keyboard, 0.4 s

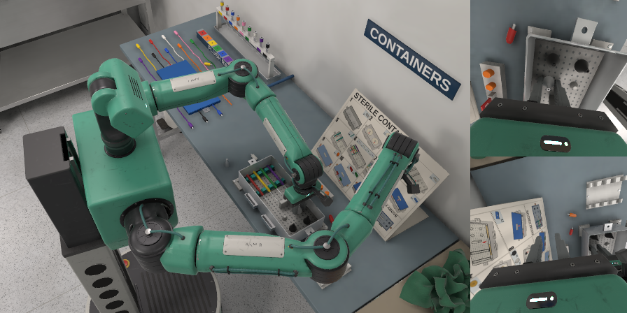R 435 1088 750, 0 100 0, -85 0 -52, 27. L 211 1228 787, -1 100 0, -85 -1 -52, 23. Base. Camera 1274, 0 77 63, 100 0 0

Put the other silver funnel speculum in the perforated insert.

L> z10
